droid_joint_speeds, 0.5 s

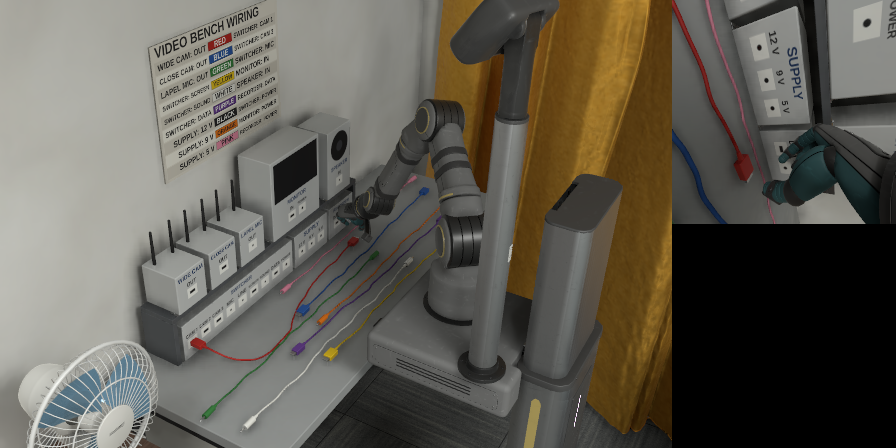R joints 49 44 18 113 9 -28 -65, 488 -281 60, 10 -56 -83, 100 6 8, 18, tips 12 18 105, 12 60 106, 5 36 62. Torso joints 590. Base. Camera -454 1285 1174, 46 -72 -52, -84 -54 0

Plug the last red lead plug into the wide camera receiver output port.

[-0.06, 0.24, -0.04, -0.09, -0.02, -0.16, 0.01, 0.78, 0.000, 0.000, 0.000, 0.000, 0.000, 0.000, 0.000, 0.000, 0.000, 0.000, 0.000, 0.000, 0.000]
